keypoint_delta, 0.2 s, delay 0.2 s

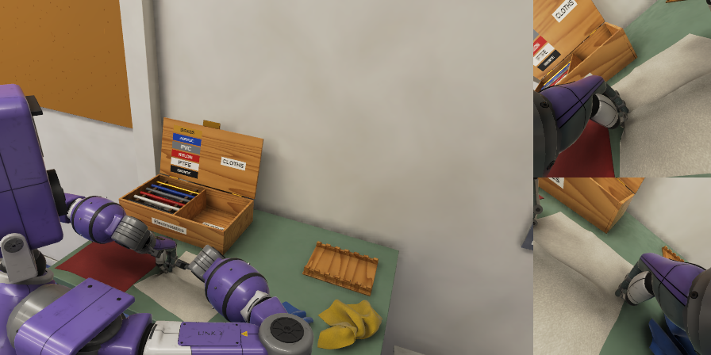R -66 774 771, 0 100 0, 44 0 90, 0, tips 12 50 120, 19 46 124, 3 50 124, -12 47 122. L -253 772 863, 0 100 0, -44 0 -90, 0, tips 16 -47 121, 22 -57 125, 4 -54 123, -13 -52 121. Base. Camera 787, 3 46 89, 100 -6 0

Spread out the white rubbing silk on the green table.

R500495500500500500500500500t506513494i501488495m501495498r500500500 L500503501499500499499500499t501485493i499513495m500503498r500500500 B500500500
